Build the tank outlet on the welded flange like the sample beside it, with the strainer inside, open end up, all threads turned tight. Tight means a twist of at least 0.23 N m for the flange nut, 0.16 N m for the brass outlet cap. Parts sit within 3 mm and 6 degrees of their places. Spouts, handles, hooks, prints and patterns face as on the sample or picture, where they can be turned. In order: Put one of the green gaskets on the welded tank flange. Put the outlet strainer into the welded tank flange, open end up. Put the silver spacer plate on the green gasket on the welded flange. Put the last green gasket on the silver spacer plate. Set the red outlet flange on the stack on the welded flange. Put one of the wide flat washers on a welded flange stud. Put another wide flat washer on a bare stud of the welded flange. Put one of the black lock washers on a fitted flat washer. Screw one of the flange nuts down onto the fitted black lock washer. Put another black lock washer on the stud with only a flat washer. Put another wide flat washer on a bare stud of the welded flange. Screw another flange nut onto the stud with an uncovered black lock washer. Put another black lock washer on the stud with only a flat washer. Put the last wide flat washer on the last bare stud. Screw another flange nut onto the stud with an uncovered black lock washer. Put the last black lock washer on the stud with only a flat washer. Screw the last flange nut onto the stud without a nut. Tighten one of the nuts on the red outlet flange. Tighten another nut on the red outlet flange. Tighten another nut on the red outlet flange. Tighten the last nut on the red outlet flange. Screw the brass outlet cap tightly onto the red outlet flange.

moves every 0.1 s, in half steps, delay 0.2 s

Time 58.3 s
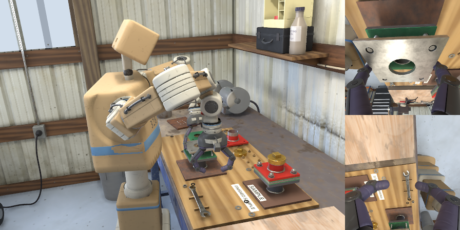C518 R527624472500600500400500497048t500467630i500532630e500541426 L524651585506592461598501520124t500570646i500430646e509567662

L496518501500500500500
L496516501
L496512501
L498506500
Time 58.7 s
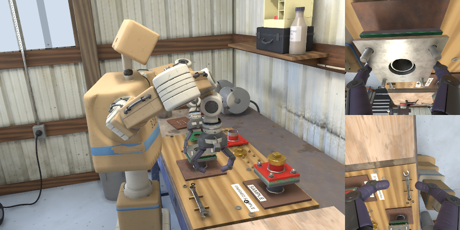C518 R527624472500600500400500497048t500467630i500532630e500541426 L524657585506592461598502520124t500570646i500430646e510571661

hold
hold
hold
L498500500t500476504i500532504
Lt500492502i500511503
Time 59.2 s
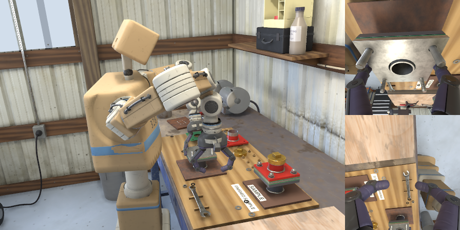C518 R527624472500600500400500497048t500467630i500532630e500541426 L524658585507592461598501520124t500570646i500430646e510572661

L496498501502500502500t500501500i500499500
Lt500504500i500497501
Lt500505500i500496500
Lt500507498i500494498
